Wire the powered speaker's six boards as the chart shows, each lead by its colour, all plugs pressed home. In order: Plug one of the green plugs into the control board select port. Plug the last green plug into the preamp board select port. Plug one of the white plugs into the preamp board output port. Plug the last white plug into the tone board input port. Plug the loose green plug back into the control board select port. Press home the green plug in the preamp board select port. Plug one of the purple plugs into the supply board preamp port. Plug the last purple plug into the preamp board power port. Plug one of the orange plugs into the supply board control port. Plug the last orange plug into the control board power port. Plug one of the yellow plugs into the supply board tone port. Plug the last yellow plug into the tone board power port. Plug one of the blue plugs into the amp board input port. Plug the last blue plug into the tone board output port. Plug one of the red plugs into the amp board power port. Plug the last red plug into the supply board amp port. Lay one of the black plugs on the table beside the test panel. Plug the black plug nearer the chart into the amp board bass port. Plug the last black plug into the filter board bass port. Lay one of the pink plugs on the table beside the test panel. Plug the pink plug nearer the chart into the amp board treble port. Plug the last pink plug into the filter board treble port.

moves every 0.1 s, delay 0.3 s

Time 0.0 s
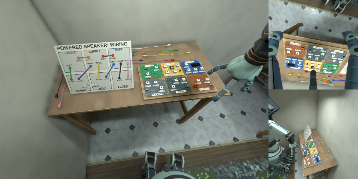C557 R595596325500600500402500520142t500418647i571541647m429541647e559503251

hold
B503499502
B511496507
B523493514
B534490521
B544487528
B552485533
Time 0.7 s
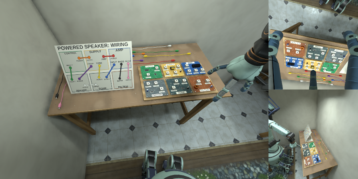C557 R596595325500600500402500520142t500418647i571541647m429541647e560503252

B557484535
B561483538
B561482539
B560482538
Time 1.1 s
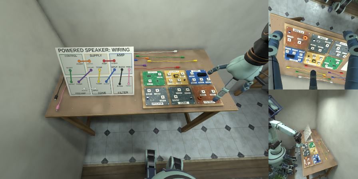C557 R596596325500600500402500520142t500418647i571541647m429541647e560503252

B557483536
B552485533
B546487529
B536490523
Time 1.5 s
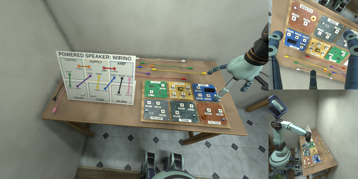C557 R595596324500600500402500520142t500418647i571541647m429541647e559503251

B525493516
B515495510
hold
hold
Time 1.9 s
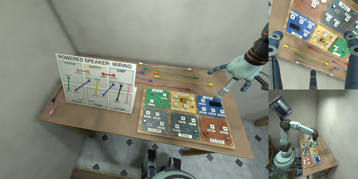C557 R595596324500600500402500520142t500418647i571541647m429541647e559503251

hold
hold
hold
hold
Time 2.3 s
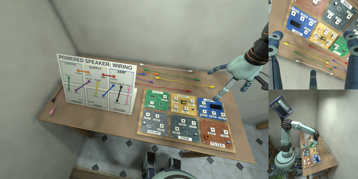C557 R596596325500600500402500520142t500418647i571541647m429541647e560503252

hold
hold
R500496500e500496500
R500490501e500490500
R500486501e500485500
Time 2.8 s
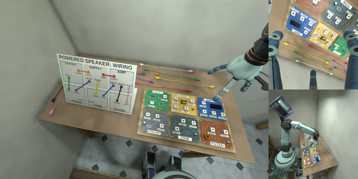C557 R596596325500600500402500520142t500418647i571541647m429541647e560503251

R500489500e500487500
hold
hold
hold
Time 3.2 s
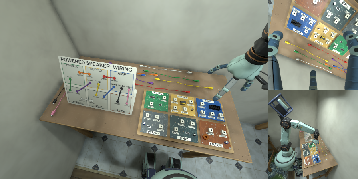C557 R596596325500600500402500520142t500418647i571541647m429541647e560503251

hold
hold
R500504505500500498500t500507500i494497500m506497500
R501508510499500496500t500512500i490494500m510494500
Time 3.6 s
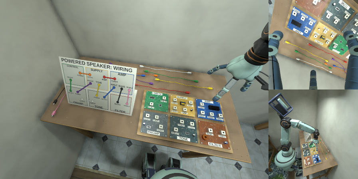C557 R596596325500600500402500520142t500418647i571541647m429541647e560503252

R501513517498501494500t500511500i490494500m510494500
R501519525498501491500t500509499i491495499m509495499
R502525535497501488500t500506500i491495500m509495500
R503529542497501486500t500505500i490495500m510495500
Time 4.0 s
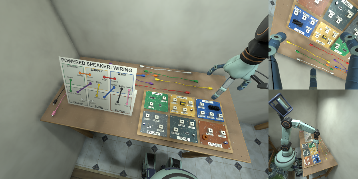C557 R596599329505600498402506520126t500429647i561535647m439535647e561504256

R503531546497501485500t500505500i490494500m510494500
R504531547497501485500t500507500i490494500m510494500
R503531548497501485500t500508500i490494500m510494500
R503531547498501485500t500508500i490494500m510494500
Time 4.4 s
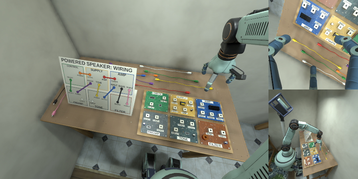C557 R598611346525597493406526521104t500436647i550529647m450529647e563513275

R503532545498501485500t500508500i490494500m510494500
R504533543498501486500t500509500i490494500m510494500
R504535539498501487500t500509500i489494500m511494500
R504537534498500488500t500511500i489494500m511494500
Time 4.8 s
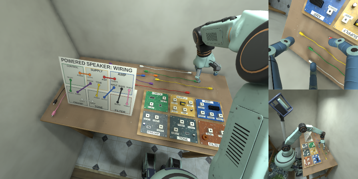C557 R600624366545588487414547521079t500446647i538522647m462522647e562531297

R505539525499500491500t500512500i489494500m511494500
R507538517500500493500t500512500i489494500m511494500
R507533509t500512500i495497500m505497500
R507526504500500498500t500513500i496497500m504497500
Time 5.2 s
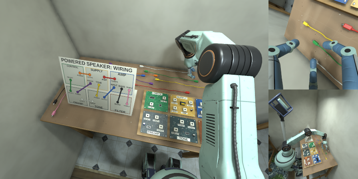C557 R602640381559579483423561520051t500459647i526515647m474515647e560555312

R506517501
R504511500t500507497i487493495m513493495
R502505500t500504500i499500500m501500500
Rt500509497i490494495m510494495
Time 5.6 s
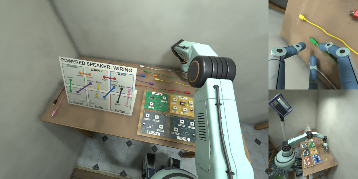C557 R605652383562577482426564520031t500475647i520511647m480511647e560566316

Rt500501501i505503502m495503502
hold
R502500499
R511505496500499500500
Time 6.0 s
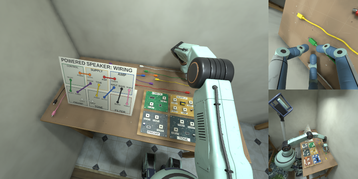C557 R605653383562577483426564520014t500482645i512507644m488507644e560566316

R519509493500498500500
R518512495500498500500
R512512498501498500500
R507511498
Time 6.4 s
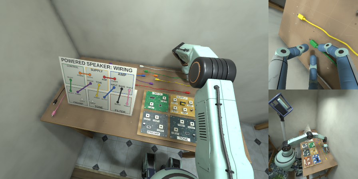C557 R610655382562577484426564519026t500479646i518511647m482511647e563566316

R503508499
R501505500
hold
R501502500
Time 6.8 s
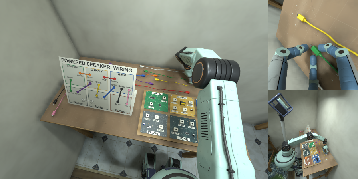C557 R613660381562577485425564518025t500479646i518510646m482510646e564567316

hold
Rt500504500i496499500m504499500
hold
R500502499t500504500i496499500
R499502500t500504500i496499500m504499500
Rt500504501i497499501m503499501
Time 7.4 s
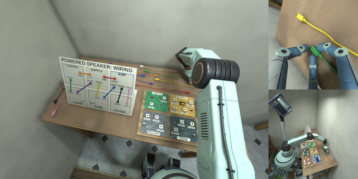C557 R614660381562577485425564518019t500482646i516508646m485508646e565567316

Rt500504501i499501501m504499501
Rt500505500i501503500m499502500
Rt500506500i501503500
hold
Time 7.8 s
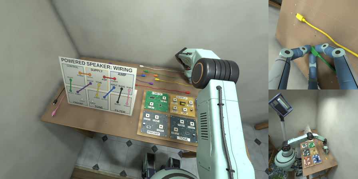C557 R613660381562577485425564518012t500486647i513505647m487505647e564567316

Rt500503498i494499498m507498498
Rt500504496i491496496m511495496
hold
Rt500505497
Ri491497496
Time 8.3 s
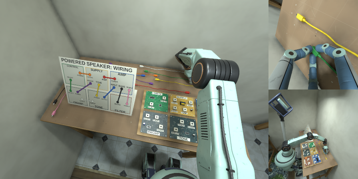C557 R613660381563577485425564518010t500489647i513506646m487506646e564567316

hold
Rt500506498i488497495m511496495
R500498500t500507497i487496494m513495494
R500495500500501501500t500508496i486495493m514494492
R501489499501503503500i484494492m516494491
R502482499503504506500t500506497i483494491m517493490
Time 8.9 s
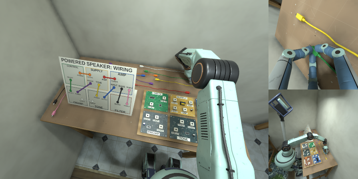C557 R613660381562577485425564518008t500491646i513505646m488505646e564567316

R504475498505506509500i482493489m518493489
R506468497506509512500t500506497i481493489m519492489
R507461495507512515500i479493488m521492488
R509455494508515517500t500507496m521492487
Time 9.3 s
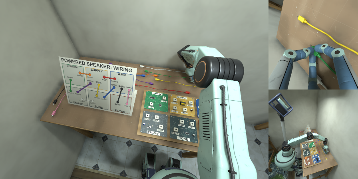C557 R614654381557581485422559524005t500494644i512505646m489505646e567561314

R509449494509518519500m521493487
R507446493509521519500
R501447490509524517500t500506497i478494487m522493487
R494450486509526516500
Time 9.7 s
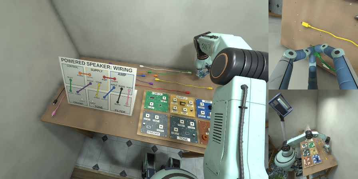C557 R616637378534593486418536545004t500494644i512505646m489504646e574549307

R486453482509529514500m522494487
R480457479508530511500t500505497
R473462477508531509500i478495488
R467467476508532509500m522495487
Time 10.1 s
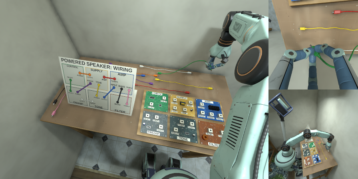C557 R614615374506600494435509576004t500495644i512505646m489504646e578536296

R460475475507531508500
R455483476506530508500t500504498
R453491479506527508500
R452498482505525508500
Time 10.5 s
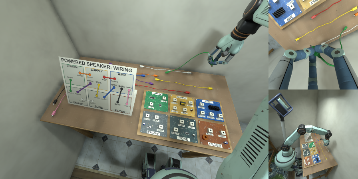C557 R601599364493599507477491597004t500495644i512505646m489505646e571517279

R452506486504521508500t500503499
R452513490505518508500i477496487
R452518490505515506500
R453522488505513503500t500502499m523495487
